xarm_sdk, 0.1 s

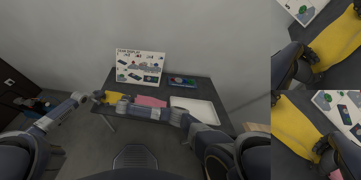R 455 84 16, 4 -1 -100, 100 -2 4, 29, tips 15 22 125, 21 66 125, 4 65 125, -12 66 122, -27 71 110. L 497 272 16, 4 -1 -100, -93 36 -4, 27, tips 15 -23 125, 21 -64 126, 4 -65 125, -12 -65 121, -28 -70 109. Base. Head 0 53. Camera 106 2 668, 61 0 -80, 0 -100 0
right.set_servo_cartesian([455.1, 84.1, 15.9, 177.9, 0.6, 88.7])
right.set_gripper_position(253)
right.move_thumb(15.2, 22.0, 124.6)
right.move_index(21.1, 65.8, 125.4)
right.move_middle(4.0, 65.4, 125.3)
right.move_ring(-12.4, 65.8, 121.5)
right.move_little(-27.5, 71.3, 109.6)
left.set_servo_cartesian([496.9, 272.4, 16.0, -177.8, 0.3, -111.1])
left.set_gripper_position(241)
left.move_thumb(15.1, -22.7, 124.7)
left.move_index(20.9, -64.5, 125.6)
left.move_middle(4.1, -65.5, 125.4)
left.move_ring(-12.5, -64.6, 121.4)
left.move_little(-27.5, -69.8, 109.4)
base.move(0.0, 0.0, 0.0)
head.move(0.1, 52.6)

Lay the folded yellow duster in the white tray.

right.set_servo_cartesian([460.2, 83.0, 14.2, 177.7, 0.7, 88.6])
right.set_gripper_position(165)
right.move_thumb(15.2, 28.1, 124.6)
right.move_index(21.1, 60.8, 125.4)
right.move_middle(4.0, 60.4, 125.3)
right.move_ring(-12.4, 60.8, 121.6)
right.move_little(-27.5, 66.2, 109.6)
left.set_servo_cartesian([500.8, 271.4, 15.2, -177.6, 0.3, -111.1])
left.set_gripper_position(146)
left.move_thumb(15.2, -29.2, 124.7)
left.move_index(20.9, -58.5, 125.6)
left.move_middle(4.1, -60.5, 125.4)
left.move_ring(-12.5, -59.7, 121.5)
left.move_little(-27.5, -64.8, 109.4)
base.move(0.1, 0.1, 0.0)
